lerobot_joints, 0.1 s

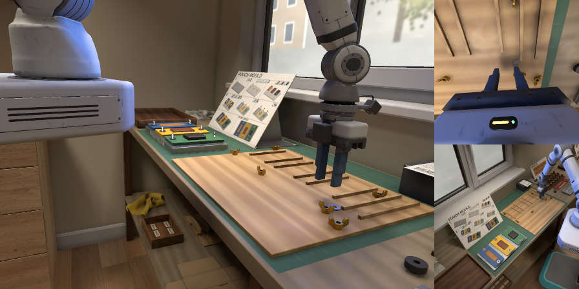R joints 41 53 102 0 25 -26, 461 -353 66, 0 0 -100, -26 -96 0, 32. Torso joints 610. Base. Camera -95 -633 270, 64 73 -24, 76 -65 5
{"j1.pos": 41.4, "j2.pos": 53.3, "j3.pos": 101.7, "j4.pos": 0.2, "j5.pos": 25.0, "j6.pos": -26.3, "grip.pos": 29, "t1.pos": 609.6, "forward.pos": 0.0, "left.pos": 0.0, "turn_left.pos": 0.0}

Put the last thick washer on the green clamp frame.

{"j1.pos": 42.6, "j2.pos": 55.7, "j3.pos": 99.8, "j4.pos": 0.2, "j5.pos": 24.5, "j6.pos": -20.5, "grip.pos": 29, "t1.pos": 609.6, "forward.pos": 0.0, "left.pos": 0.0, "turn_left.pos": 0.0}
